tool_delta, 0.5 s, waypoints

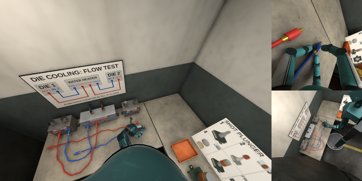R 52 829 300, 77 59 26, 56 -41 -73, 30, tips 0 -23 152, 20 12 152, -20 12 152. Base. Camera 852, 0 73 68, 100 0 0

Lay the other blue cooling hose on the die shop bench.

R496498506500500500470t500517495i481489492m519490492 B500500500
